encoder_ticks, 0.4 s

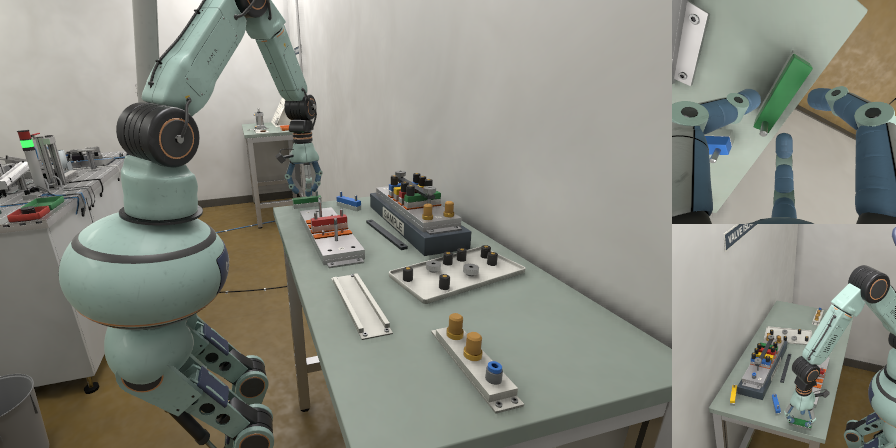R joints -43 30 111 -10 34 -39, 318 316 54, -1 -1 -100, 0 100 -1, 49, tips 0 -32 146, 28 16 147, -28 16 146. Torso joints 267. Base. Camera 125 -886 390, 22 91 -35, 97 -25 -4
1559,2385,3311,1932,2437,1603,49,0,-32,146,28,16,147,-28,16,146,267,0,0,2048

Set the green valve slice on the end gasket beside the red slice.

1560,2387,3314,1933,2429,1598,49,0,-32,146,28,16,147,-28,16,146,267,0,0,2048
